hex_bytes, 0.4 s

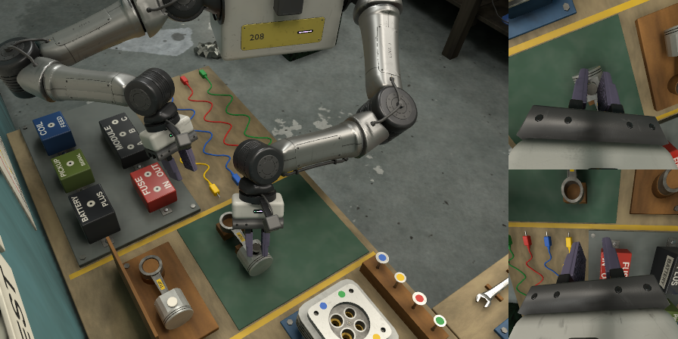R -121 719 622, 31 89 -33, -73 0 -68, 29. L 36 770 470, 2 86 -52, -100 0 -4, 18. Base. Camera 852, 3 75 66, 100 -4 0

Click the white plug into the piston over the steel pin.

800800800800800800B257DA80A853800800800FFC800800800
